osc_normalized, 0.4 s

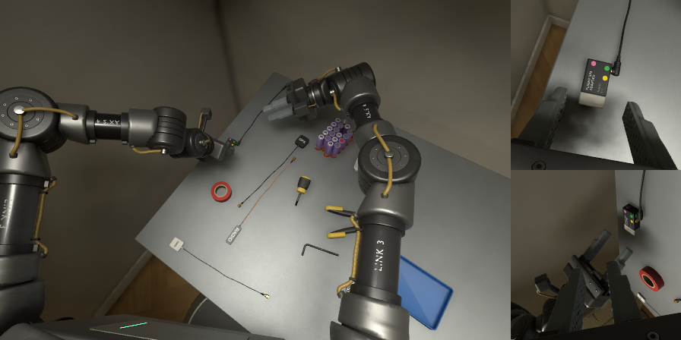R 681 -87 146, -18 90 -40, -19 -43 -88, 22. L 609 57 56, 47 -18 -87, -36 -93 0, 56. Base. Camera 206 -153 793, 41 12 -90, 12 -99 -7

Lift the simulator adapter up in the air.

[0.000, 0.000, 0.000, 0.000, 0.000, 0.000, 0.60, 0.098, -0.027, -0.162, 0.000, 0.000, 0.000, 0.20, 0.000, 0.000, 0.000]
